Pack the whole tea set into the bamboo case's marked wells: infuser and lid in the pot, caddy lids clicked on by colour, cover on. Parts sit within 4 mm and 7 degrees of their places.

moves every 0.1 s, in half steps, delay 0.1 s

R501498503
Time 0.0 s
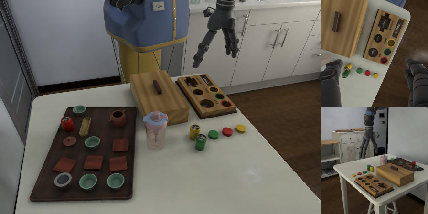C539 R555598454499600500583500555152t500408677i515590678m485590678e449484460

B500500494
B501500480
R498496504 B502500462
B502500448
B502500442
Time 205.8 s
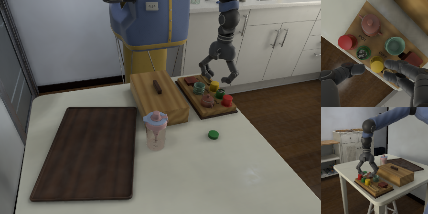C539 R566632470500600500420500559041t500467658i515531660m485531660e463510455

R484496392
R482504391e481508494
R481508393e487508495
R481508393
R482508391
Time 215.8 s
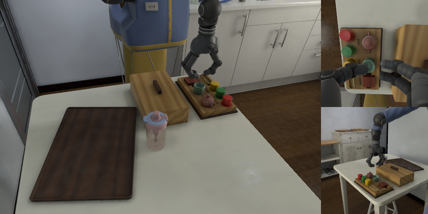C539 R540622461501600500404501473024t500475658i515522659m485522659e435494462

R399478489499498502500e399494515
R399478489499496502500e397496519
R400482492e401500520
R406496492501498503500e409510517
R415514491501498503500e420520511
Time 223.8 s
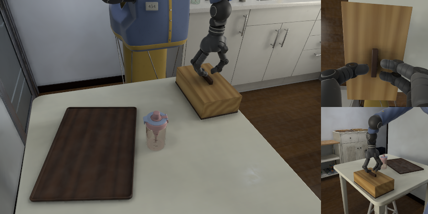C539 R556621474498600498405497470023t500476659i515522660m485522660e458492464

R496420500t500496500i500504500m500504500e475460524
R488434497t500487501i500513500m500512500e467470517
R478448495501500498500t500485507i500520513m500520513e459478511
R469454492t500482516i500516515m500516515
R466458493503500499500
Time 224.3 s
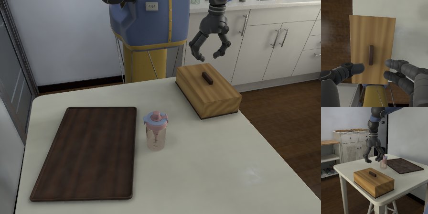C539 R551606473499600499405499470057t500461666i515540671m485540671e448483469

R474484496503500499500i500505506m500505506
R482512497
R490526498500500500500
R497526501
Rt500499500
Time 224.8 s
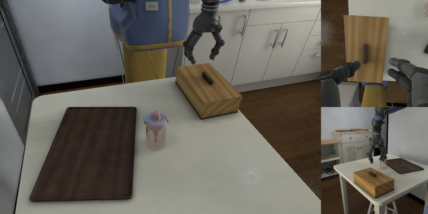C539 R547609472500600500405500470069t500454675i515546677m485546676e443486468

R500504504
hold
hold
hold
hold
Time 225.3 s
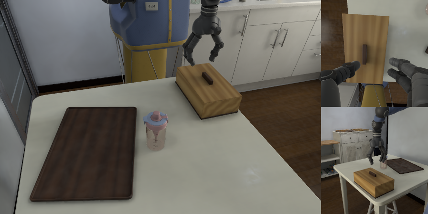C539 R547609472500600500405500470070t500453675i515546677m485546676e443486467

hold
hold
hold
hold
hold
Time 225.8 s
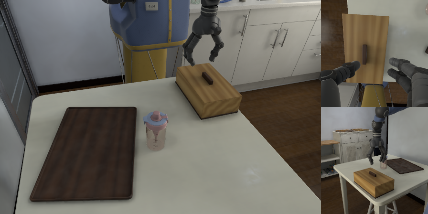C539 R547609472500600500405500470070t500453675i515546677m485546676e443486467

done
